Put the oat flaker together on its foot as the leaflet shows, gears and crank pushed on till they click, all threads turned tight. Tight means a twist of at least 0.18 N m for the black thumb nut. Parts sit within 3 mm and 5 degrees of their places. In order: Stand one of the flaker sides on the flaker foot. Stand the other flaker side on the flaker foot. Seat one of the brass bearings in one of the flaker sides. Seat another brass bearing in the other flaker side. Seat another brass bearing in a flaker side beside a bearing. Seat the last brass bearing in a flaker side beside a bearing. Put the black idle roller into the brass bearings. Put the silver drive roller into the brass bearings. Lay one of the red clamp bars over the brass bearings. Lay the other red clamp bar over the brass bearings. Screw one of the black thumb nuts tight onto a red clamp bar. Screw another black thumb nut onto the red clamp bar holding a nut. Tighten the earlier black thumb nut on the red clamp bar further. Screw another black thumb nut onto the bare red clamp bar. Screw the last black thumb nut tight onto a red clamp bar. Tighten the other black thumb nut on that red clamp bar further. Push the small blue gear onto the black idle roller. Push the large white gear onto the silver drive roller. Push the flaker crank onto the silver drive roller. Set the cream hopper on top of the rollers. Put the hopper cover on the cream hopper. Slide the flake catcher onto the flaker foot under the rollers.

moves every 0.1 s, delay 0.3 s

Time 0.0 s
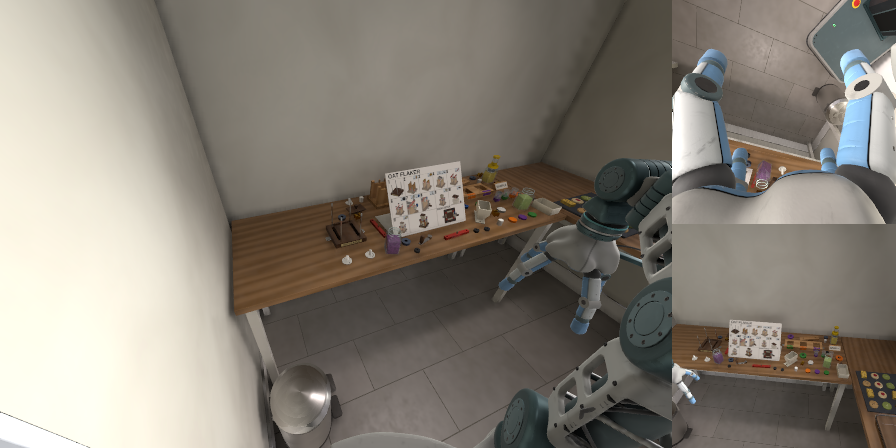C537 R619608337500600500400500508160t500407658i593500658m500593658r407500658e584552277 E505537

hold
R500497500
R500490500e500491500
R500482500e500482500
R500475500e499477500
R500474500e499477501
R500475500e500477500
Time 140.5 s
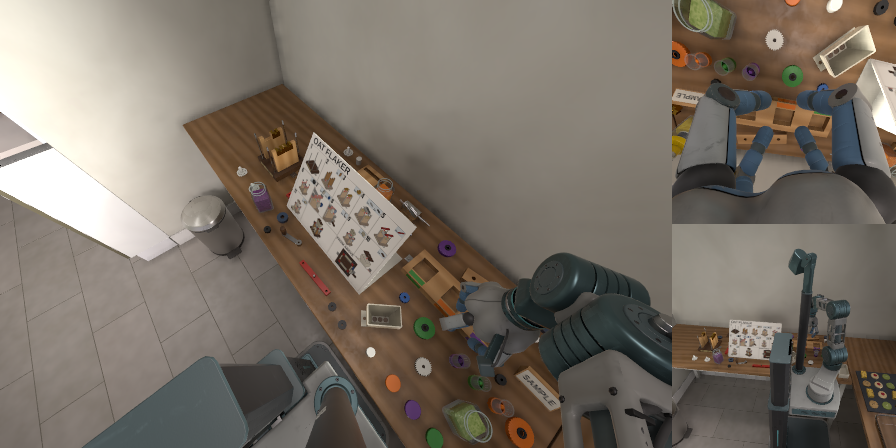C560 R571632267499600500493500600049t500466657i534500657m500534657r466500657e535546208 E641560

R551508477500510499500
R552507477500510499500
R552507477500510499500
R551507477500510500500
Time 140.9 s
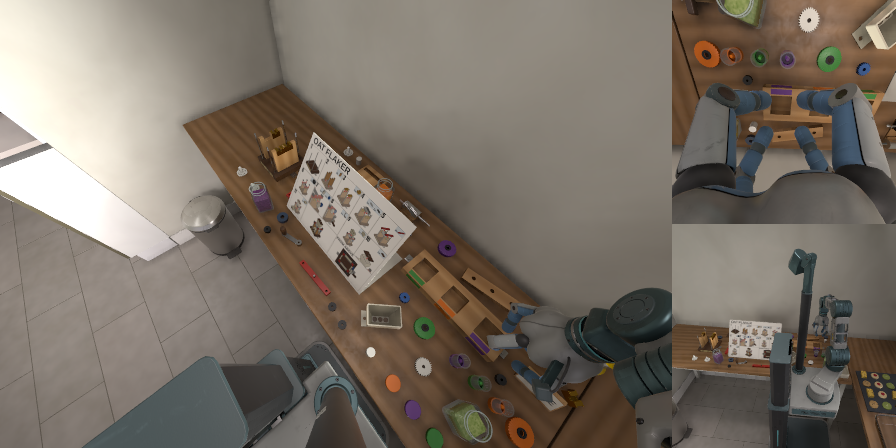C560 R593636257499600500508500600049t500466657i534500657m500534657r466500657e544548208 E641560

R551505477500510500500
R552503477500510499500
R551501477500510499500
R550501478500510499500
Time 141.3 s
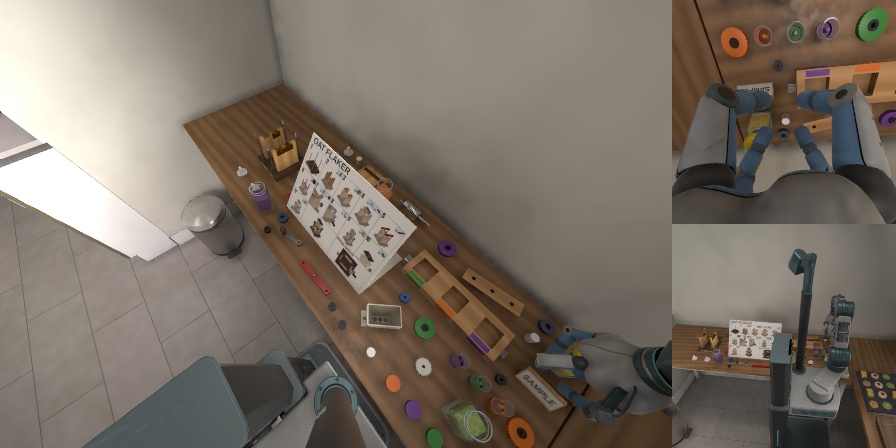C560 R615639248499600500523500597049t500466657i534500657m500534657r466500657e557553208 E641560

R549503479500509499500
R545508481500509499500
R533521486500510499500
R520535492500510499500
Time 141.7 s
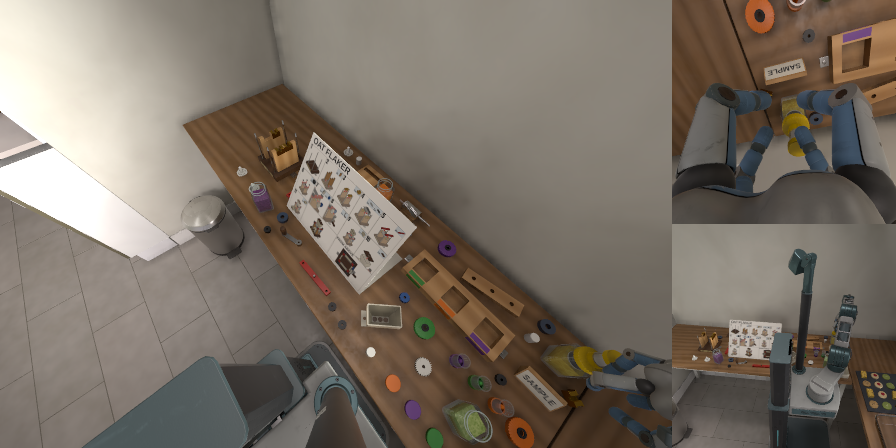C560 R637639238499600500537500593049t500466657i534500657m500534657r466500657e571563208 E641560

R509546497500510499500
R503552499500510499500
R500552500500508499500
R500547501500506499500
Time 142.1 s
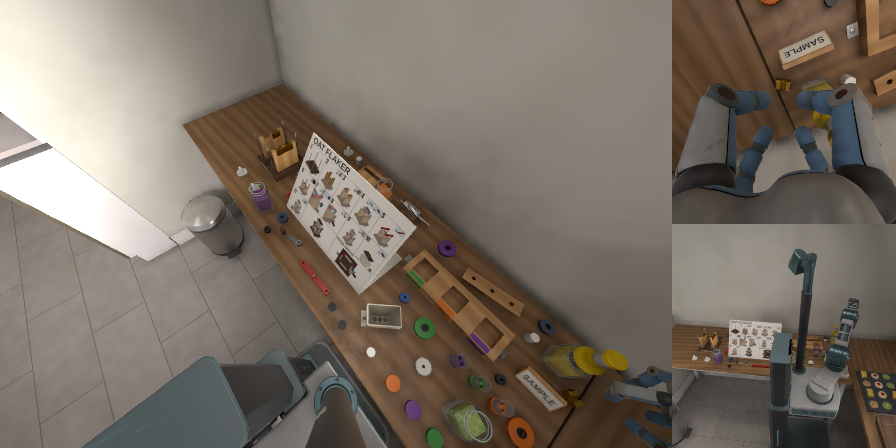C560 R649650233499600500550500587049t500466657i534500657m500534657r466500657e582576208 E641560

R499535501500504499500
R499522500
R500509500
R500503500
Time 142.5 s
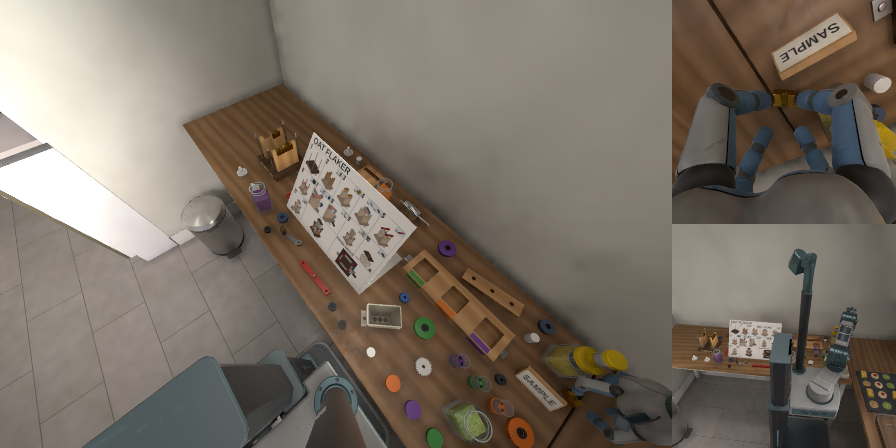C560 R649672233499600500559500581049t500466657i534500657m500534657r466500657e585583209 E641560

hold
hold
R499503499
R499508499500501500500
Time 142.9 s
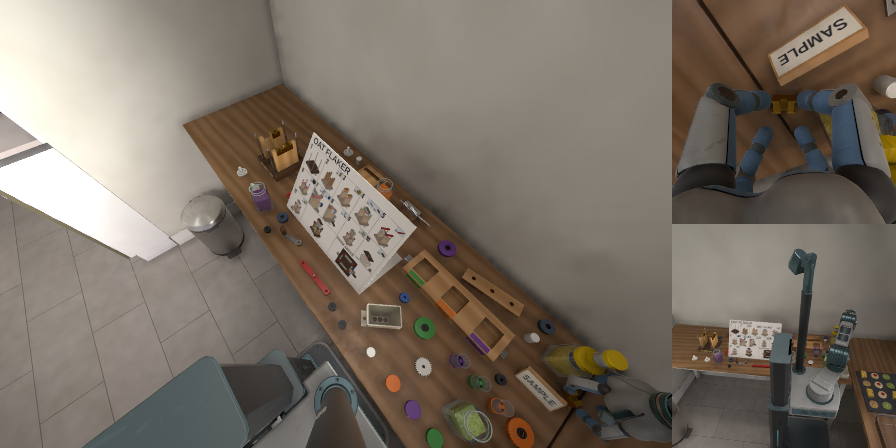C560 R650676233500600500560500580049t500466657i534500657m500534657r466500657e586585210 E641560

R500514500
R500517500
R500514500
R500509499
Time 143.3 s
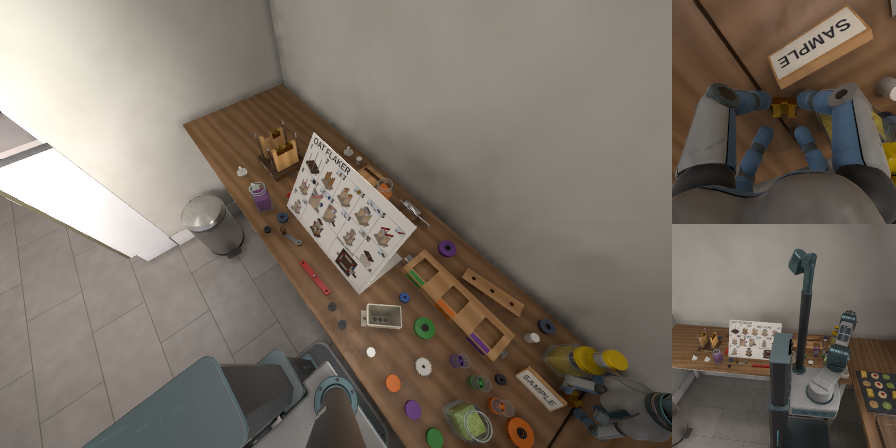C560 R649678232500600500560500580049t500466657i534500657m500534657r466500657e586585210 E641560

R500504500
hold
hold
hold
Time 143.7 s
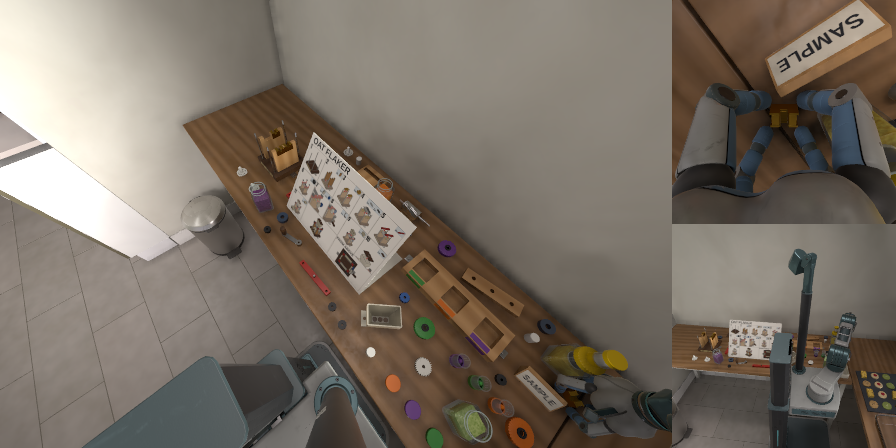C560 R649683232500600500560500580049t500466657i534500657m500534657r466500657e587589210 E641560

Rt500511500i488500500m500488500r512500500
hold
Rt500511500i488500500m500488500r512500500
Rt500503498i495500497m500494497r506500497
Rt500509495i484500492m500485492r516500492
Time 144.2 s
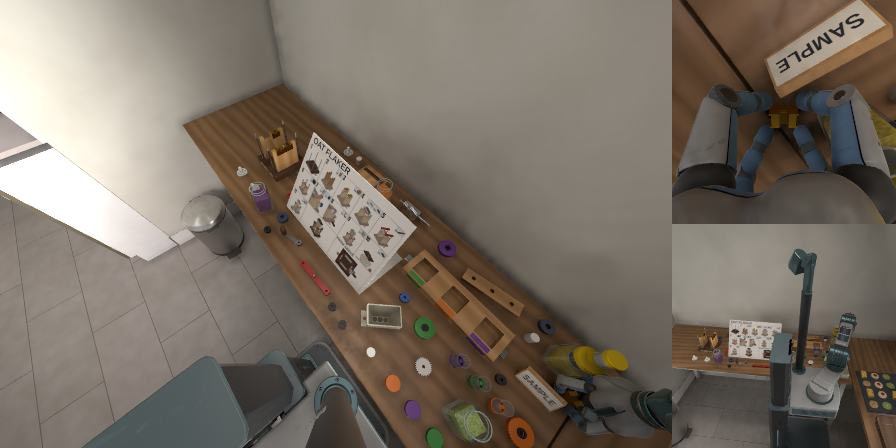C560 R649684233500600500560500580038t500472657i529500658m500529658r471500658e587589210 E641560

Rt500516491i474500485m500475485r526500485
Rt500517491i472500484m500473484r528500484
hold
Rt500516492r527500484
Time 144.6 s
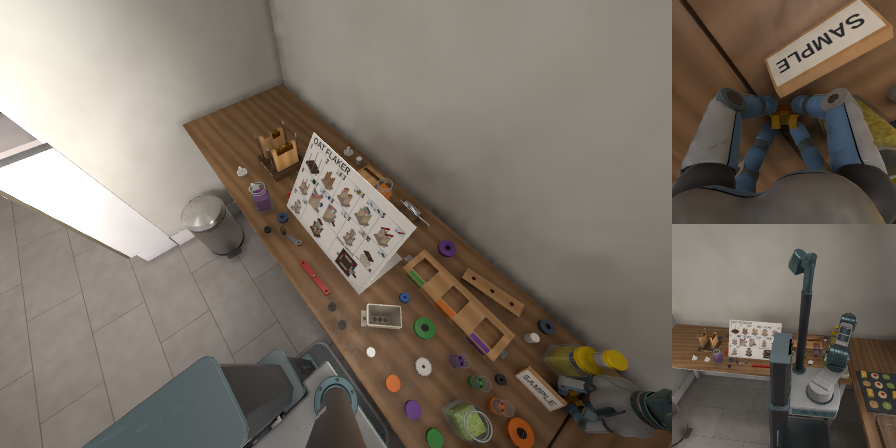C560 R649684232500600500560500580029t500476656i525500657m500524657r476500657e587589210 E641560

Ri472500484m500473484r528500483
Rt500517491
R500497500i471500483m500472483r529500483
R500493500
R500485499
R499474499
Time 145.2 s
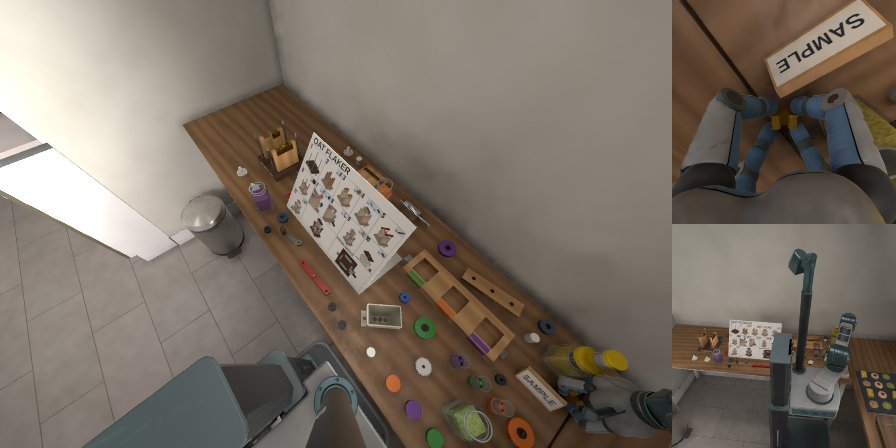C560 R649684233500600500560500580027t500477656i524500656m500523656r476500656e587589210 E641560

R500463500
R500454500
R496454499
R488460496
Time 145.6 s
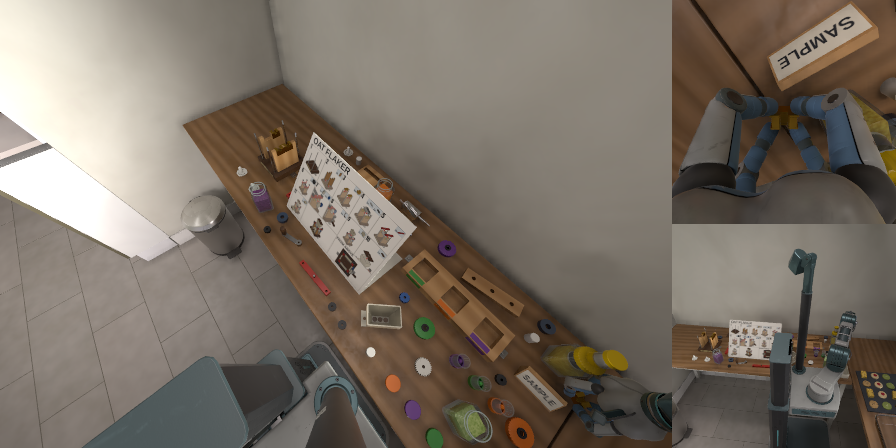C560 R649677232500600500560500580027t500477656i524500656m500523656r477500656e586585210 E641560

R476471493
R464482489
R455489487
R451490486e464463486
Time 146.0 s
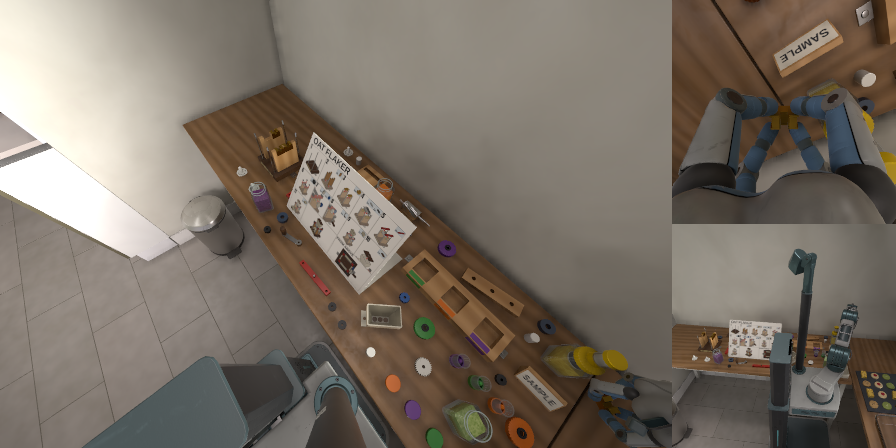C560 R647659232500600500560500580027t500477656i524500656m500523656r477500656e581575208 E641560

R451488486
R451486486
R451485484
R451484485
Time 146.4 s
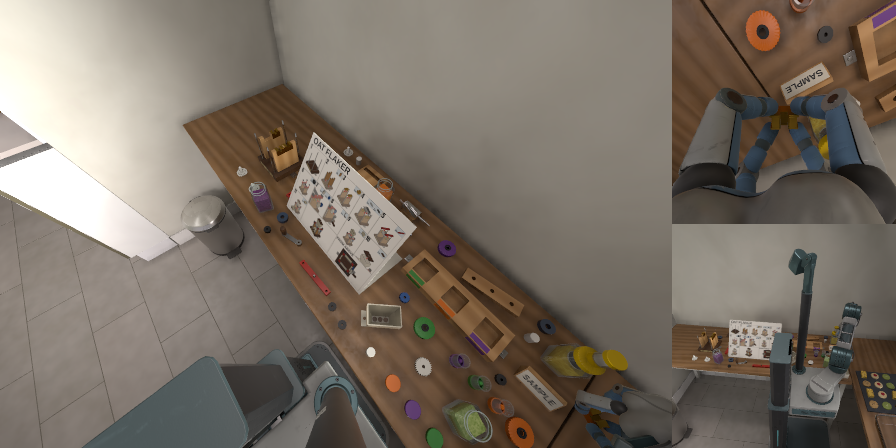C560 R630653227501600500560499580027t500477656i524500656m500523656r477500656e568559202 E641560

R451484486
R451484487500500501500
R456485487
R464486489
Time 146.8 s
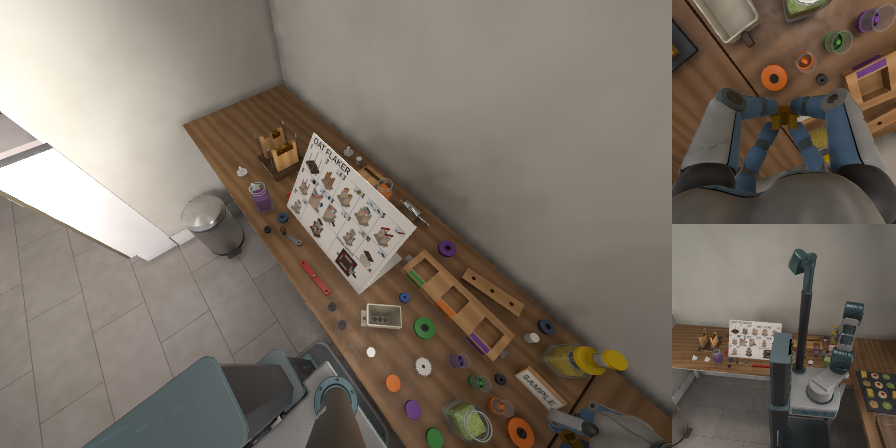C560 R609647220501600500560499580027t500477656i524500656m500523656r477500656e550548193 E641560

R475489493
R487492497
R496495499
hold
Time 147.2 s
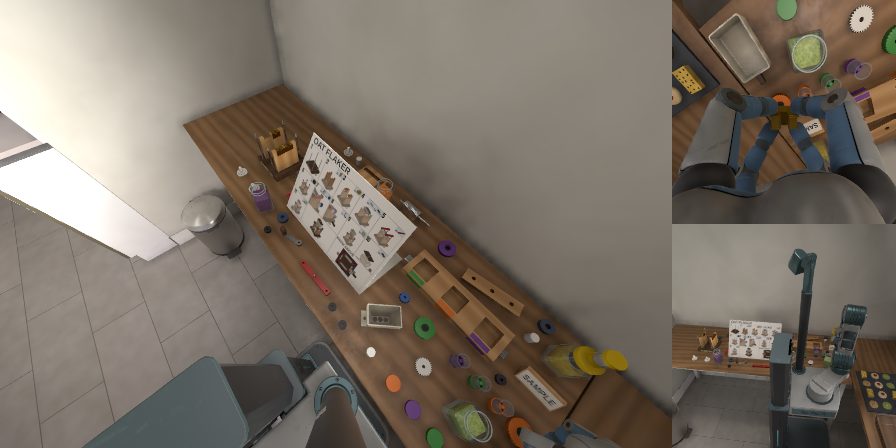C560 R591641215501600501561499580027t500477656i524500656m500523656r477500656e533544184 E641560

hold
hold
R500500500 B498500500
B491500500
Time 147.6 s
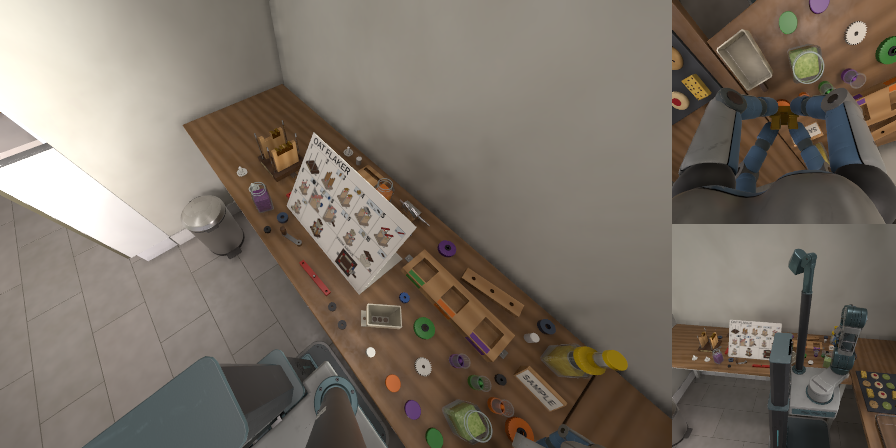C560 R587639214500600500560500580027t500477656i524500656m500523656r477500656e529544182 E641560

B482500500
B472500500
B464500501
B456500501
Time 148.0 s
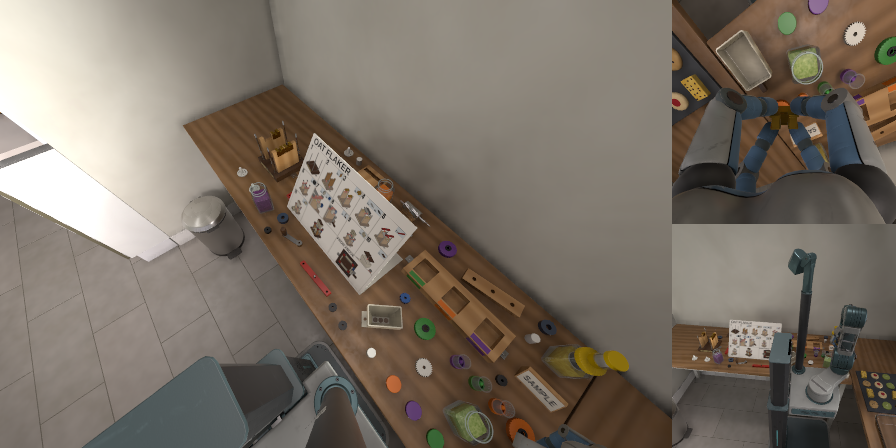C560 R587639214500600500560500580027t500477656i524500656m500523656r477500656e529544183 E641560

B449500501
B443500501
B439500501
B436500501
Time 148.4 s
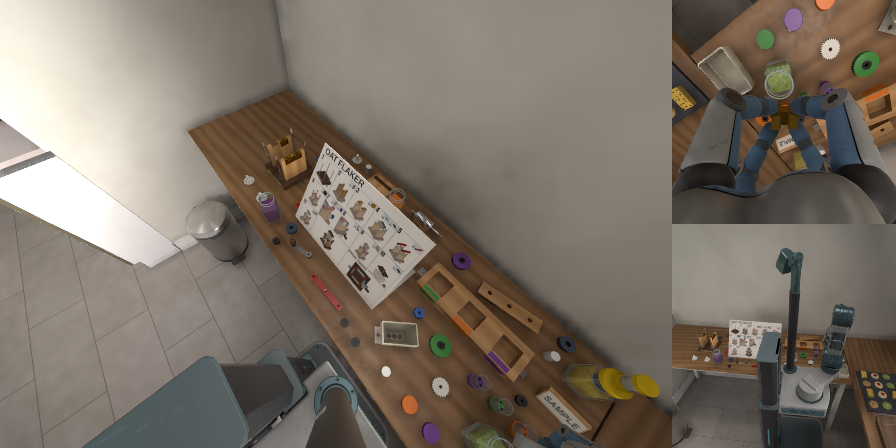C560 R587639214500600500560500580027t500477656i524500656m500523656r477500656e529544183 E641560

B434500501
B434500501
B435500501
Rt500516492i471499482r529499482 B437500500
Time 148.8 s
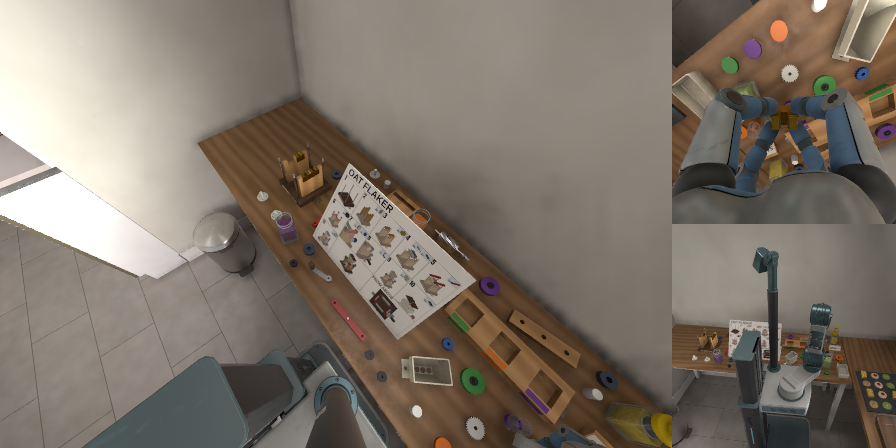C560 R587639214500600500560500580027t500477656i524500656m500523656r477500656e529544182 E641560

B440500500
Ri471499482r529499482 B445500501
Ri471499483r529499482 B452500501
B459500501
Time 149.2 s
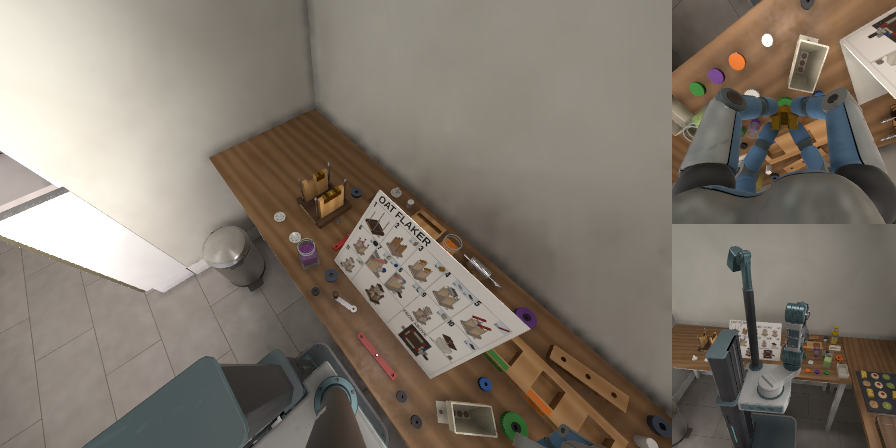C560 R587639214500600500560500580027t500477656i524500656m500523656r477500656e529544182 E641560

B467500500
Ri471499483r529499482 B476500500
Ri471499483r529499482 B485500500
Ri471499483r529499482 B493500501
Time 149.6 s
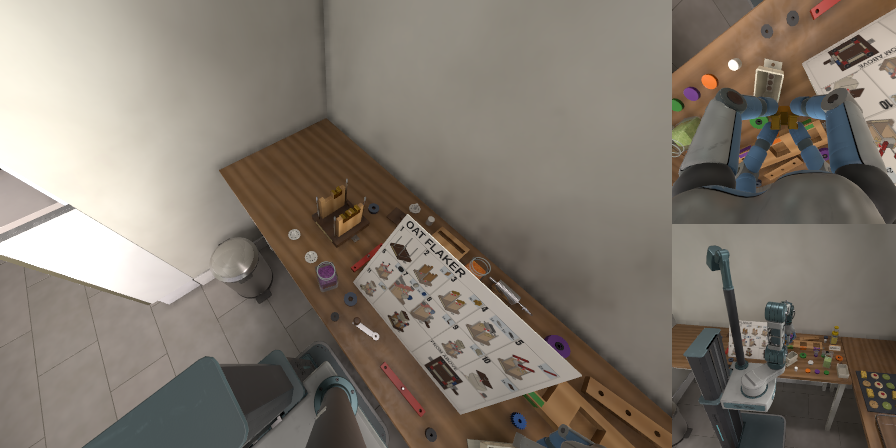C560 R587639214500600500560500580027t500477656i524500656m500523656r477500656e529544182 E641560

Ri471499483r529499482 B495500505
Ri471499483r529499482 B489500515
Ri471499483r529499482 B479499527
R498499503i471499483r529499482 B470499539
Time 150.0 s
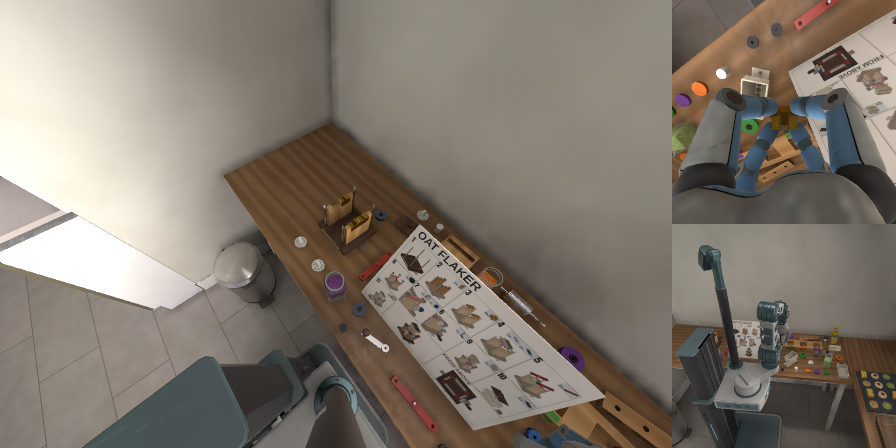C560 R587639214500600500560500580027t500477656i524500656m500523656r477500656e529544182 E641560

Ri471499483r529499482 B462498547
Ri471499483r529499482 B456498554
Ri471499483r529499482 B451497561
R499499501i471498483r529498482 B446497567
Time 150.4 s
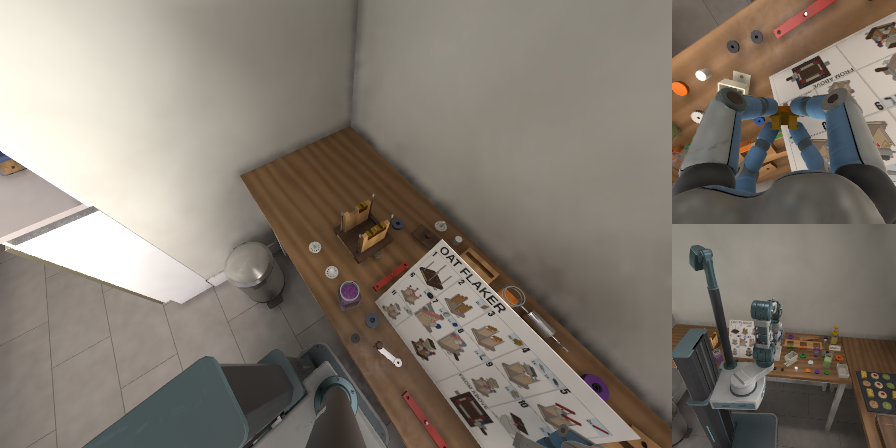C560 R587639214500600500560500580027t500477656i524500656m500523656r477500656e529544182 E641560

Ri471498483r529498482 B442496571
Ri471498483r529498482 B439496574
Ri471498483r529498482 B438496575
Ri471498483r529498482 B439496574
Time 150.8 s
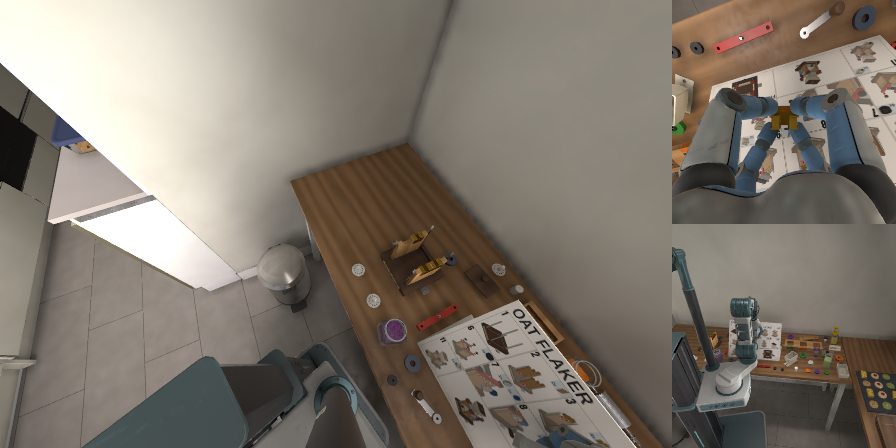C560 R587639214500600500560500580027t500477656i524500656m500523656r477500656e529544182 E641560

Ri471498483r529498482 B441496573
Ri471498483r529498482 B444496569
Ri471498483m501472483r529498482 B448496564
Ri471498483m501472483r529498482 B453497557
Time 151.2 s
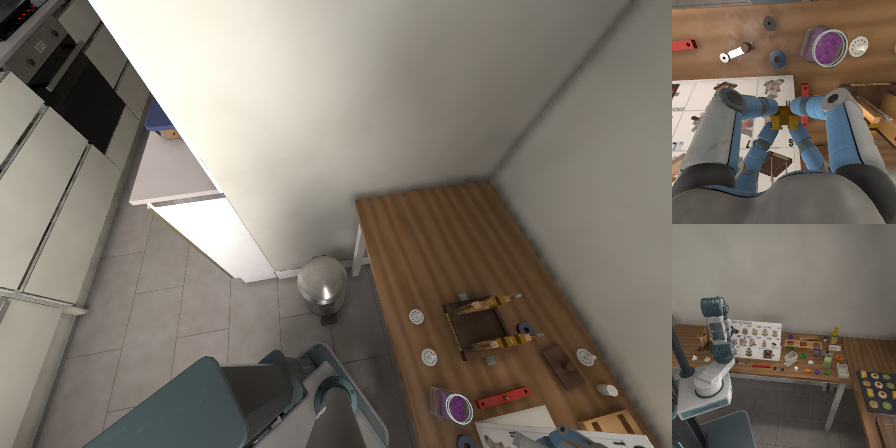C560 R587639214500600500560500580027t500477656i524500656m500523656r477500656e529544182 E641560

Ri471498483r529498482 B459497548
Ri471498483r529498482 B466498539
Ri471498483r529498482 B474498530
R501500498i471498483r529498482 B483499519
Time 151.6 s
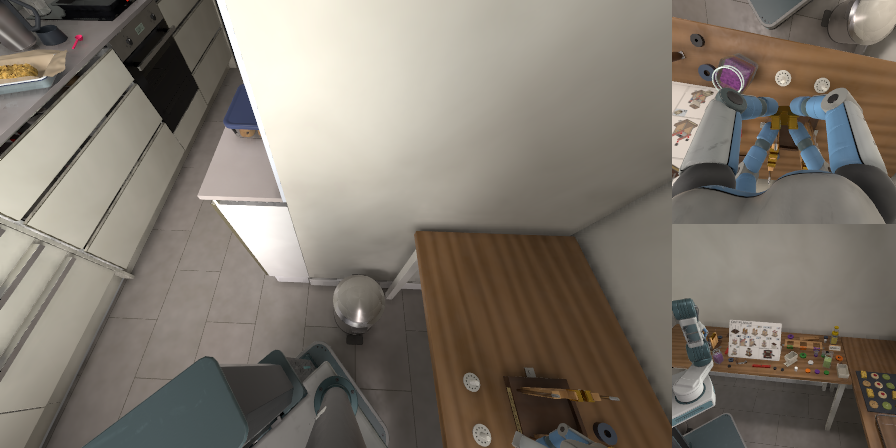C560 R587639214500600500560500580027t500477656i524500656m500523656r477500656e529544182 E641560

Ri471498483r529498482 B492499509
R501500497i471498483r529498482 B501499507
Ri471498483r529498482 B512499518
R500500500t500516493i471498483r529498482 B524500535
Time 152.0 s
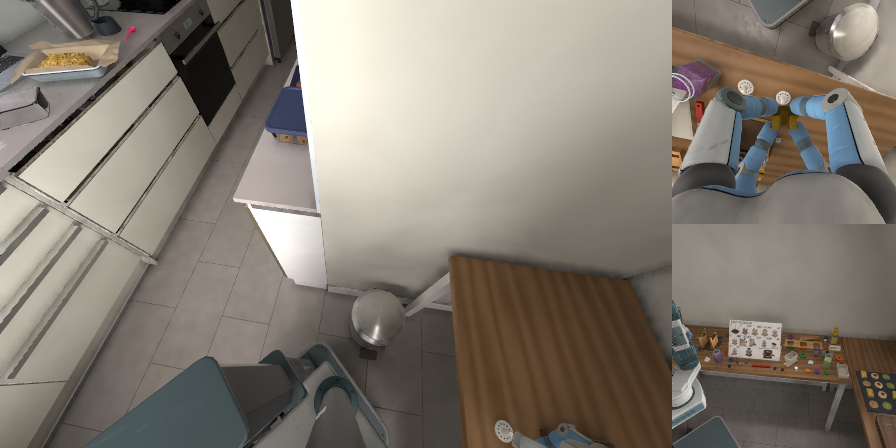C560 R587639214500600500560500580027t500477656i524500656m500523656r477500656e530544182 E641560

Ri471498483r529498482 B534501553
Ri471498483r529498482 B541502564
Rt500516492i471498483m501472484r529498482 B547503570
Ri471498483m501472484r529498482 B551504574
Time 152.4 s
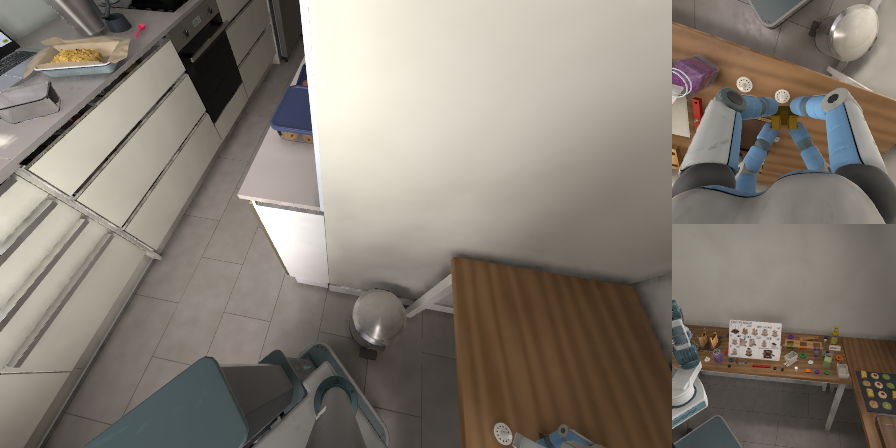C560 R587639214500600500561500580027t500477656i524500656m500523656r477500656e530544182 E641560

Ri471498483m501472484r529498482 B552504574
R500500501i471498483m501472483r529498482 B550504570
Ri471498483m501472484r529498482 B546503563
Ri471498483m501472484r529498482 B539503552
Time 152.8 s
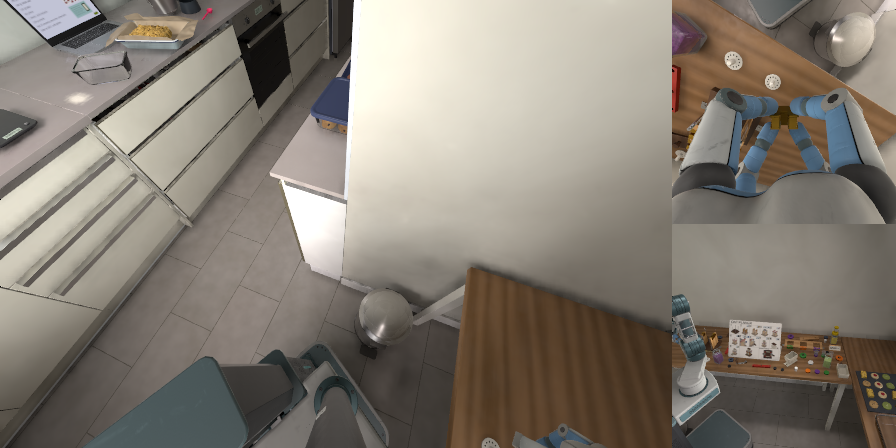C560 R587639214500600500560500580027t500477656i524500656m500523656r477500656e529544182 E641560

Ri471498483m501472484r529498482 B529502540
R499499500i471498483m501472484r529498482 B518501525
R499499500i471498483m501472484r529498482 B508501508
R500499499i471498483m501472484r529498482
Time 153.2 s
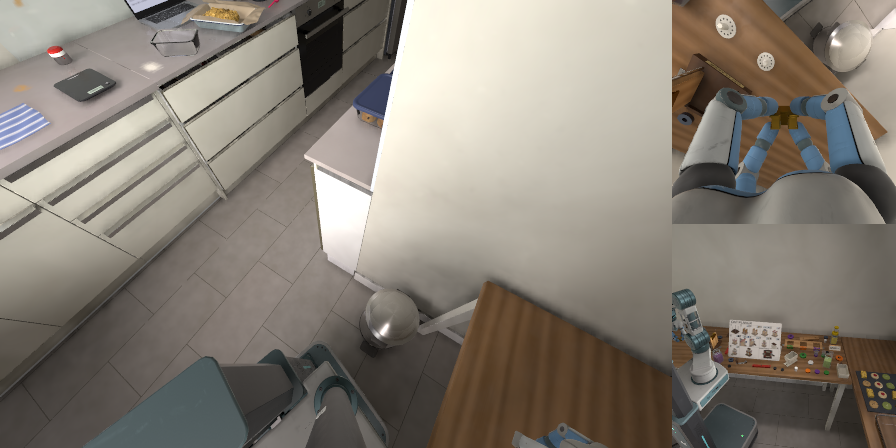C560 R587639215500600500560500580027t500477656i524500656m500523656r477500656e529544183 E641560

Ri471498483m501472484r529498482
Ri471498483m501472484r529498482
Ri471498483m501472484r529498482
Ri471498483m501472484r529498482
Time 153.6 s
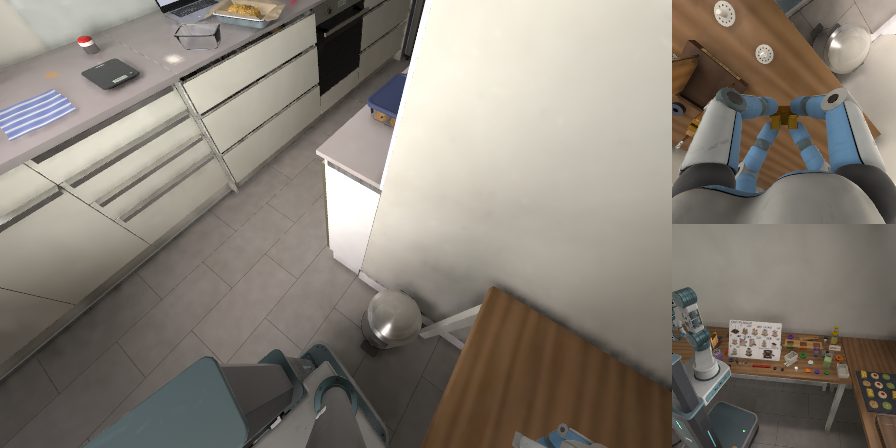C560 R587639214500600500560500580027t500477656i524500656m500523656r477500656e529544182 E641560

Ri471498483m501472484r529498482
Ri471497483m501472484r529497482
Ri471497483m501472484r530497482
Ri471497483m501472484r530497482
Ri471497483m501472484r530497482
Ri471497483m501472484r529497482 B500500500 E495500
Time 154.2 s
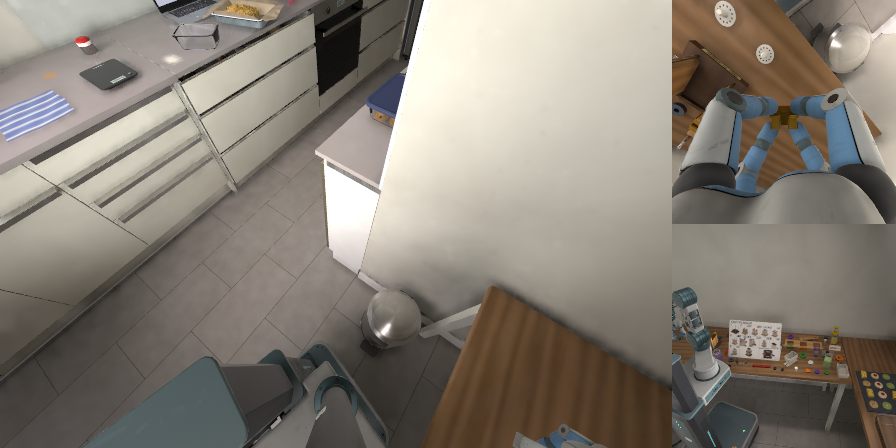C560 R587639214500600500560500580027t500477656i524500656m500523656r477500656e529544182 E641560

Ri471497483m501472484r530497482 E480500
Ri471497483m501472484r530497482 E458499
Ri471497483m501472484r530497482 E432498
Ri471497483m501472484r530497482 E407496
Ri471497483m501472484r530497482 E383495
Ri471497483m501472484r530497482 E363495
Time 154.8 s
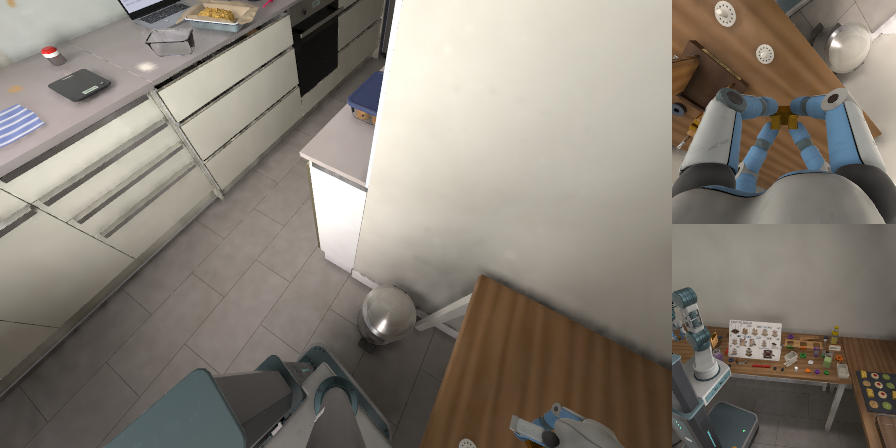C560 R589639224500600500551500586027t500477656i524500656m500523656r477500656e535544186 E635560

Ri471497483m501472484r530497482 E347494
Ri471497483m501472484r530497482 E336494
Ri471497483m501472484r530497482 E329493
Ri471497483m501472484r530497482 E328493
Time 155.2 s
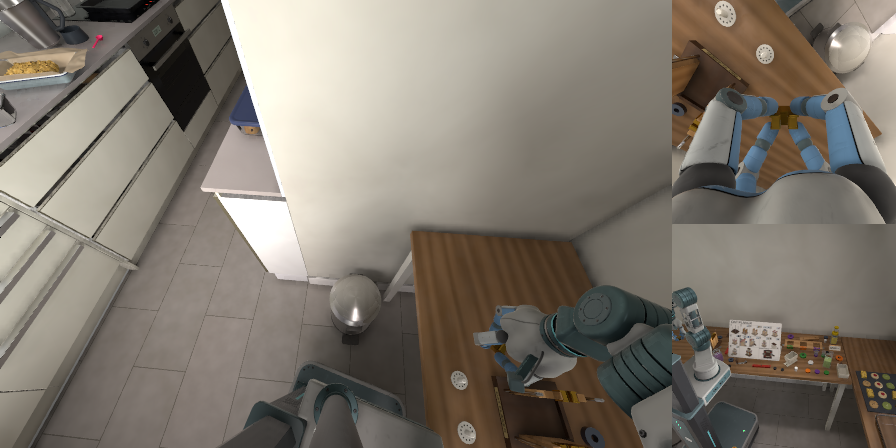C558 R582639270500600500501500600027t500477656i524500656m500523656r477500656e555544210 E605559

Ri471497483m501472484r530497482 E331494
Ri471497483m501472484r530497482 E340494
Ri471497483m501472484r530497482 E353495
Ri471497483m501472484r530497482 E371495
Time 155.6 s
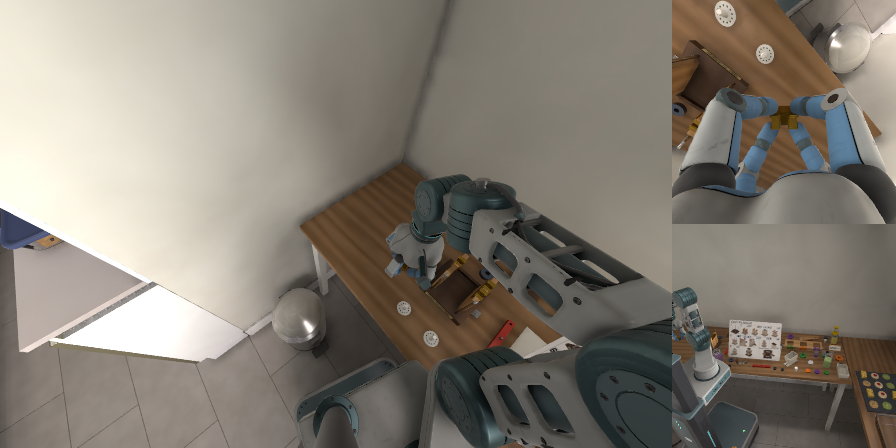C557 R535640316500600500432500574027t500477656i524500656m500523656r477500656e556545253 E561557

Ri471497483m501472484r530497482 E392496
Ri471497483m501472484r530497482 E417497
Ri471497483m501472484r530497482 E444498
Ri471497483m501472484r530497482
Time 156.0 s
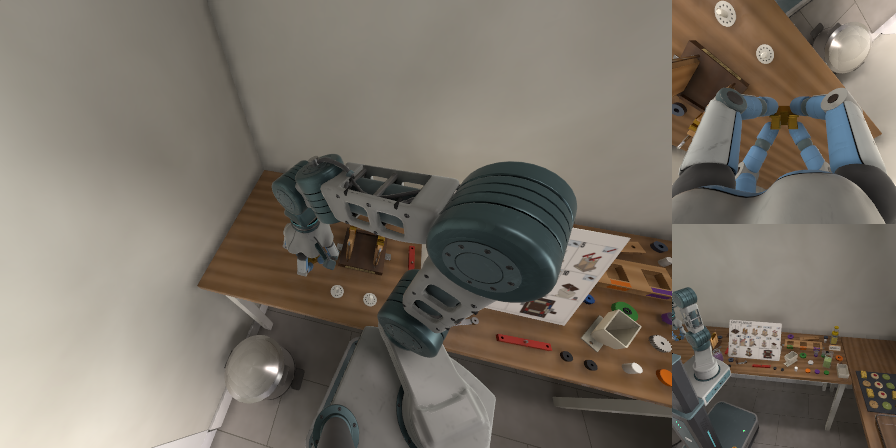C555 R479640320500600500402500518027t500477656i524500656m500523656r477500656e533545283 E524556

Ri471497483m501472484r530497482
Ri471497483m501472484r530497482
Ri471497483m501472484r530497482
Ri471497483m501473484r530497482
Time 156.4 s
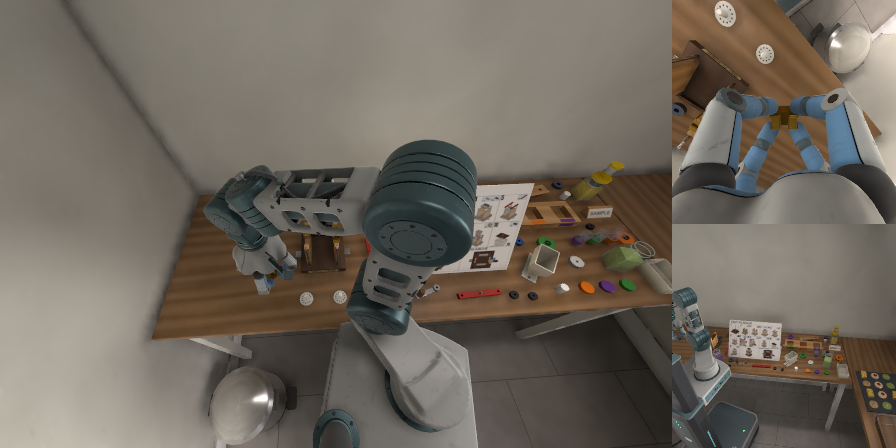C555 R458640312500600500400500494027t500477656i524500656m500523656r477500656e520545289 E511555

Ri471497483m501473484r530497482
Ri471497483m501473484r530497482
R500498500i471497483m501473484r530497482
R500495500i471497483m501473484r530497482
R502492502500499500500i471497483m501473484r530497482
R505491507500496501500i471497483m501473484r530497482
R508494515500492502500i471497483m501473484r530497482
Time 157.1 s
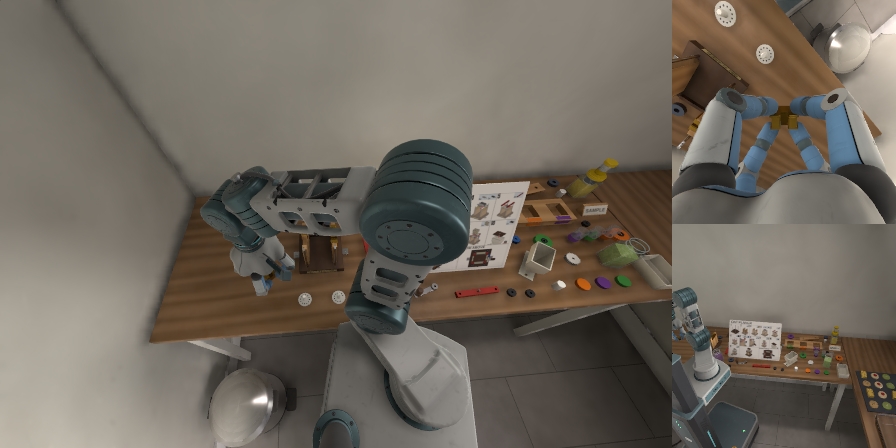C555 R458640312500600500400500493027t500477656i524500656m500523656r477500656e520545289 E510555

R513500523501487503500i471497483m501473484r530497482
R516505528501484504500i471497482m501473484r530497481
R518507530501483505500i471497482m501473484r530497481
R518508531501483505500i471497482m501473484r530497481
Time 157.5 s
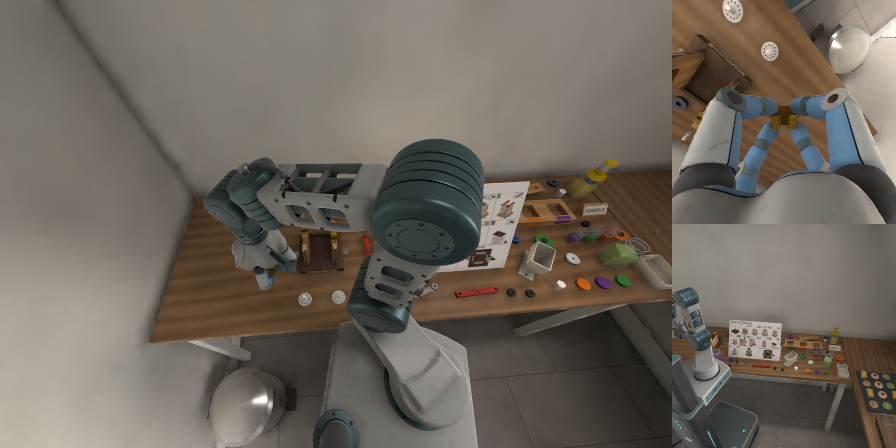C555 R460637315498600500401498487027t500477656i524500656m500523656r477500656e523545290 E510555

R518508531501482504500i471497482m501473484r530497481
R518508531501482504500i471497482m501473484r530497481
R518506531501483504500i471497482m501473484r530497481
R518505530502483505500i471497482m501473484r530497481
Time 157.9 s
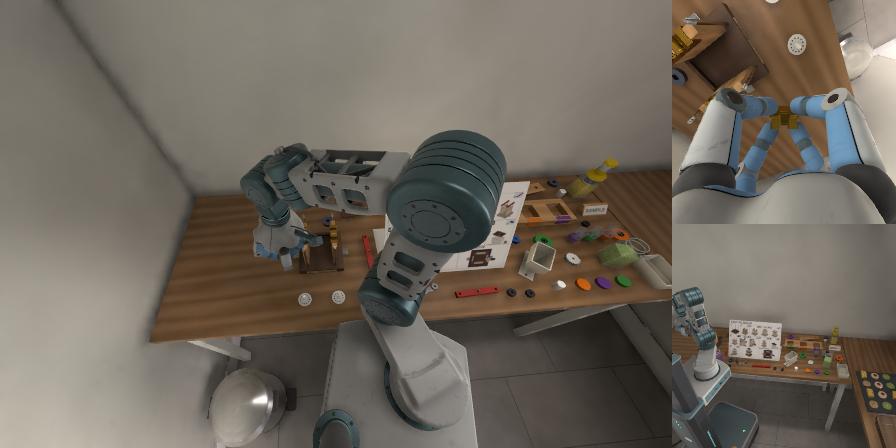C555 R466640327492600500407492463027t500477656i524500656m500523656r477500656e528545294 E510555

R516507528502483505500i471497482m501473484r530497481
R513511523502484504500i471497482m501473484r530497481
R508517514502487503500i471497482m501473484r530497481
R504520506502491503500i471497482m501473484r530497481
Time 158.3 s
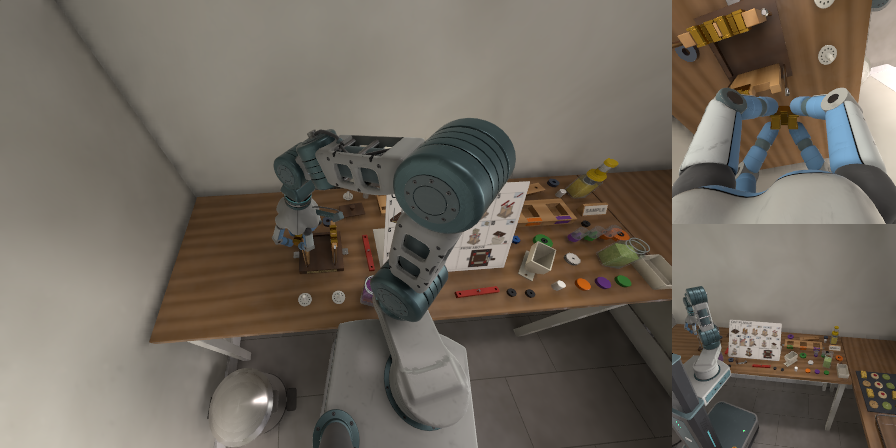C555 R474643341486599498421487441027t500477656i524500656m500523656r477500656e532545300 E510555

R501517502502495502500i471497482m501473484r530497481
R501511501i471497482m501473484r530497481
Ri471497482m501473484r530497481
Ri471496482m501473484r530497481
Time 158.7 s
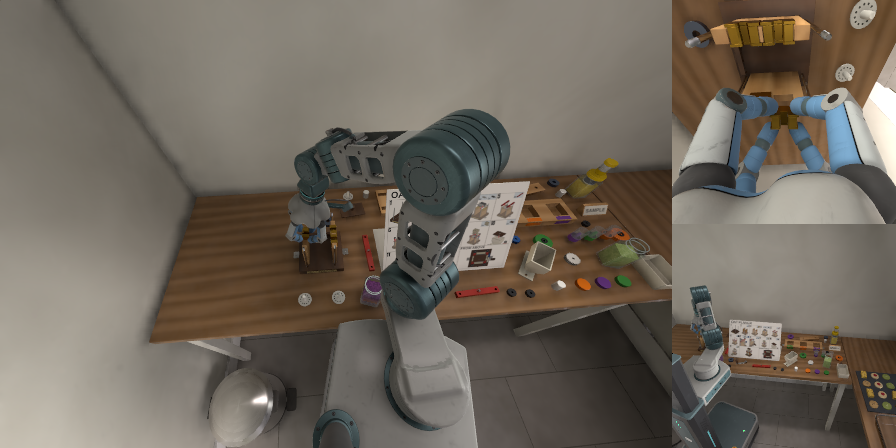C555 R477650347481598497435485426027t500477656i524500656m500523656r477500656e532546306 E510555

Ri471496482m501473484r530497481
Ri471496482m501473484r530496481
R499500499i471496482m501473484r530496481
R498500499i471496482m501473484r530496481
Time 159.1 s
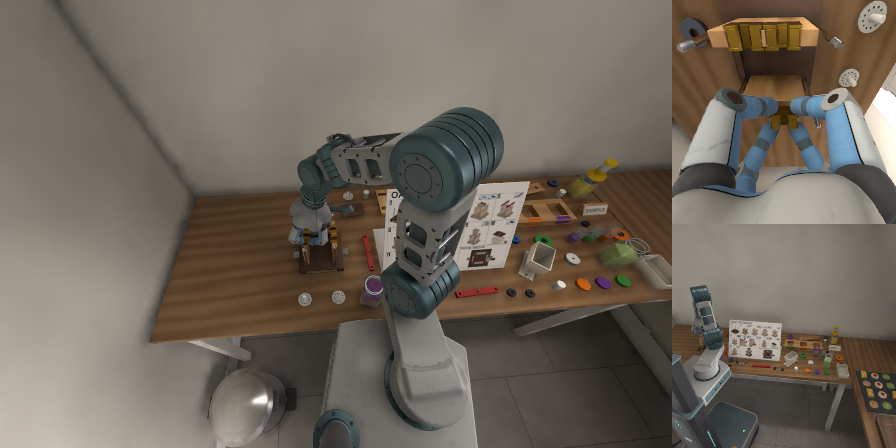C555 R478652348480598498436486425027t500477656i524500656m500523656r477500656e531547307 E510555

R498501499499499499500i471496482m501473484r530496481
Ri471496482m501473484r530496481
R500500500500500500500i471496482m501473484r530496481
Ri471496482m501473484r530496481
Ri471496482m501473484r530496481
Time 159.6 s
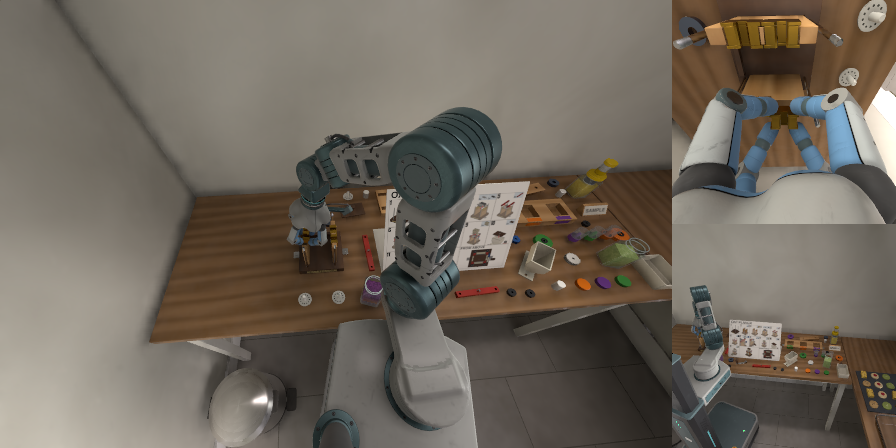C555 R477653347481598498436486425027t500477656i524500656m500523656r477500656e531547308 E510555

Ri471496482m501473484r530496481
R500501500i471496482m501473484r530496481
R499502500501500500500i471496482m501473484r530496481
R498503500i471496482m501473484r530496481
R497503499i471496482m501473484r530496481
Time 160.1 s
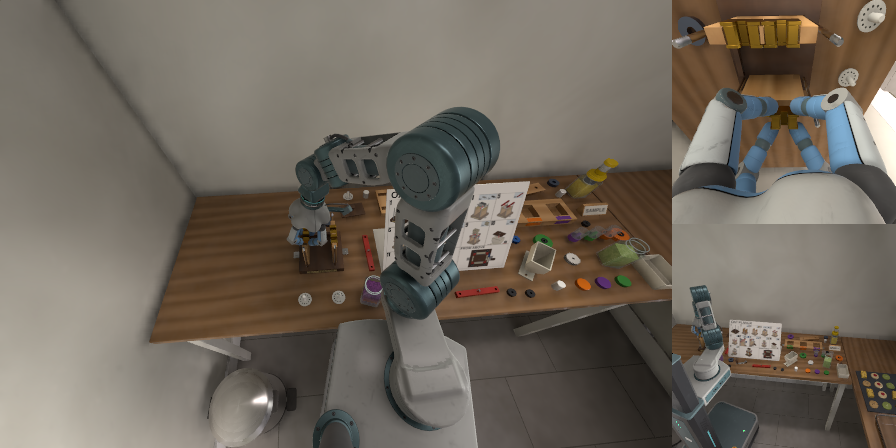C555 R477653347481598498436486425027t500477656i524500656m500523656r477500656e531547307 E510555

R496503499i471496482m501473484r530496481
R496503500500500498500i471496482m501473484r530496481
R497503500501500492500i471496482m501473484r530496481
R497503500501501488500i471496482m501473484r530496481
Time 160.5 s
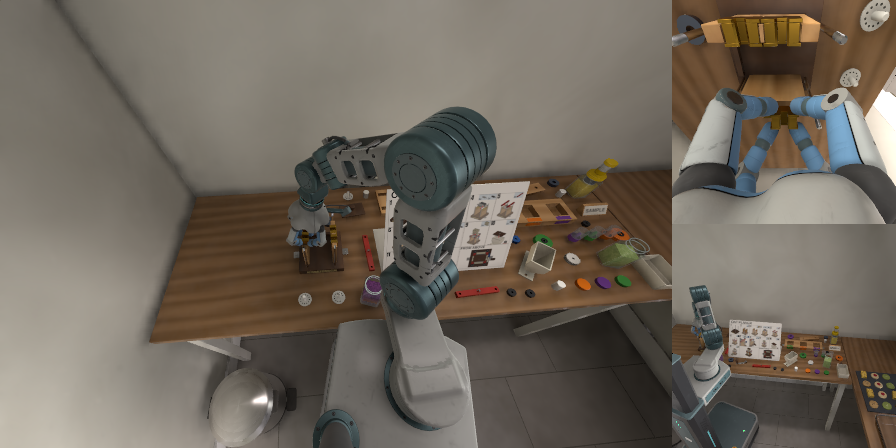C555 R476654347481598498436486424027t500477656i524500656m500523656r477500656e530547308 E510555

R497502499501501487500i471496482m501473484r530496481
R498502499501500489500i471496482m501473484r530496481
R500501499501500493500i471496482m501473484r529496481
Rt500516493i471496483m501474485r529496482
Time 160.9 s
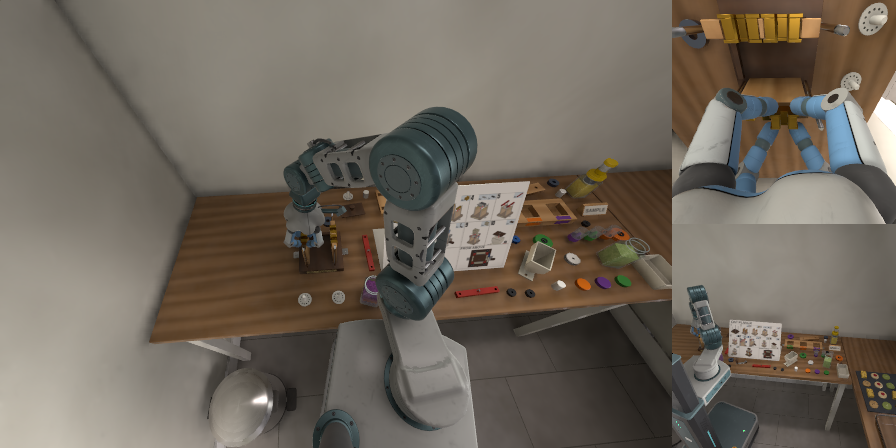C555 R475656347490600499435493425027t500477656i524500656m500523656r477500656e524548309 E510555

R501501500i471496483m501474485r529496482
Rt500517492i471496483m501474485r529496482
Rt500510496i481497491m501483492r519497491
R500500500t500502499i497500499m500497499r503500499
